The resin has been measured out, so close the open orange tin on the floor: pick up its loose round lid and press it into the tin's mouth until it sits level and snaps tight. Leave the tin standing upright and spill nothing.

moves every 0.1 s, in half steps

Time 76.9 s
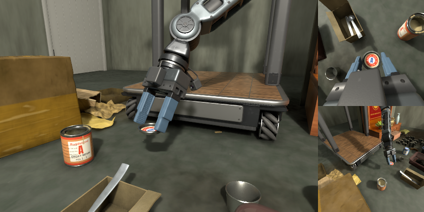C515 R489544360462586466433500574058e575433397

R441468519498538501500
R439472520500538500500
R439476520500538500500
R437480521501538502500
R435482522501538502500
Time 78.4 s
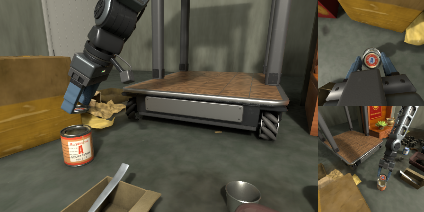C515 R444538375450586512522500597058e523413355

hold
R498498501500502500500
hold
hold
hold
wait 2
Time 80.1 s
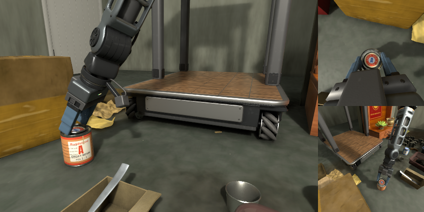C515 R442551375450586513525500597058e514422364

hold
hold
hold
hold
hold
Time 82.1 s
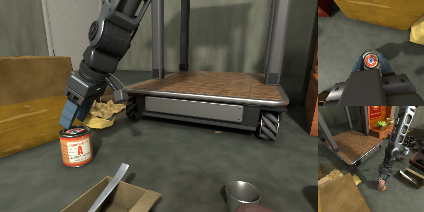C515 R441548375450586513525500597046e515420362

hold
Re507504501
hold
R502498499e511506504
Re511506506
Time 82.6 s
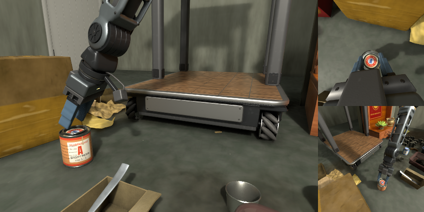C515 R441548375450586513525500597046e517420362

hold
Re513508505
hold
R500496500e525516513
Re533522520
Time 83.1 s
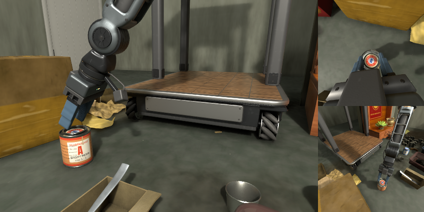C515 R441548375450586513525499597046e521423364

Re538528527
R500498500498500501500e539532533
Re543536542
R502498499e542540551
Re538542557
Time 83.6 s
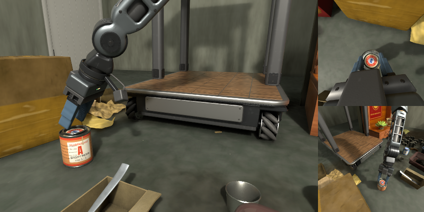C515 R441548375450586513525500597046e531431374

Re533544564
Re525542568
Re516540572
R502498499499500498500e509538575
R501500497e498532564
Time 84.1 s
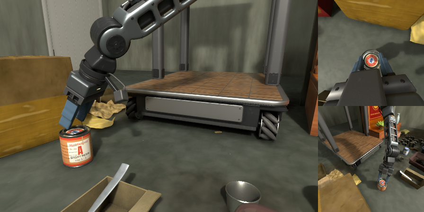C515 R441548375450586513525499597046e537442391

R499506492e489518540
R499510492e484508518
R498510496e487502506
R500508500e491500500
R498508501
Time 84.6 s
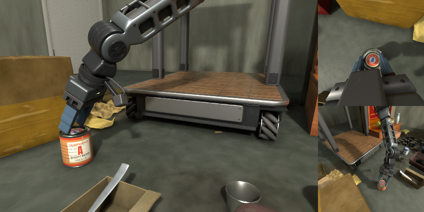C515 R441550374450586513525499597046e534445397

R496512502
R496518502
R495522502
R495526502
R493528503
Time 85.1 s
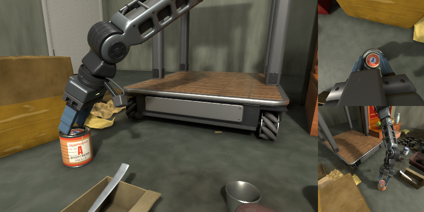C515 R441551374451586513525499597046e533444396

R495530504498500501500
R500498500500500500500
hold
R498500501
hold
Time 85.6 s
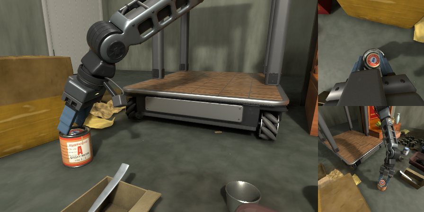C515 R441551373451586513525499597046e534445396

hold
R501498502
R501496502
R501494502
R501492502
R502482499500500500540
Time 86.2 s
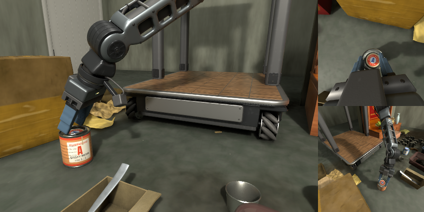C515 R441550374451586513525499597046e534445396

R507464497500500500540
R519444494500500500540
R537432490500500500540
R549432487500500500540
R549442487
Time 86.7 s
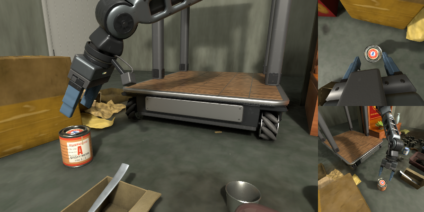C515 R447537372451586513524499597071e548443396

R540458491
R527474497
R516486497
hold
hold
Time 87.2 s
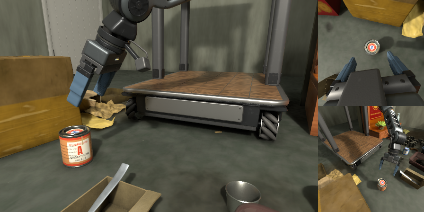C515 R454531370451586513525499597093e556440395

hold
hold
hold
hold
hold
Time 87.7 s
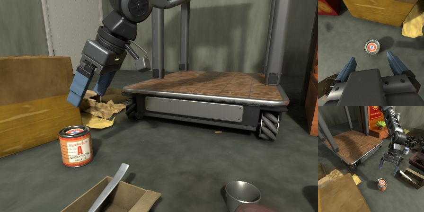C515 R454531370451586513525499597093e556440395

hold
hold
hold
hold
hold
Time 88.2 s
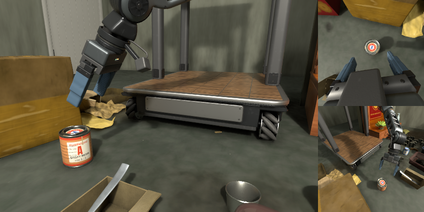C515 R454531370451586513525499597093e556440395

done
